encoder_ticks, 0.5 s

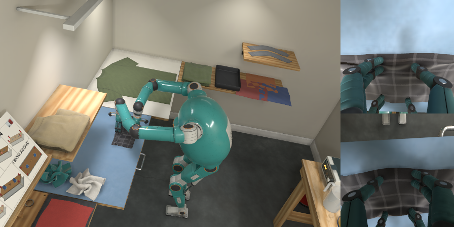R joints 100 35 -70 101 79 -91 -4, 452 11 817, 3 1 -100, 0 100 1, 60, tips 0 -39 145, 12 38 146, -12 38 146. L joints 101 29 -66 68 -101 93 -31, 570 8 818, -2 0 -100, -1 -100 0, 60, tips 0 39 145, 12 -38 147, -12 -38 147. Torso joints 402. Base. Camera 168 1560 2351, 3 -77 -64, -98 -14 13
3181,2447,1247,3194,2947,1015,2002,60,0,-39,145,12,38,146,-12,38,146,3199,2373,1302,2822,902,3101,1695,60,0,39,145,12,-38,147,-12,-38,147,402,0,0,2048

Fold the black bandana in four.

3177,2445,1244,3190,2942,1019,2000,58,0,-37,146,12,35,147,-12,35,146,3196,2370,1299,2818,899,3096,1693,58,0,37,146,12,-36,147,-12,-36,147,402,0,0,2048
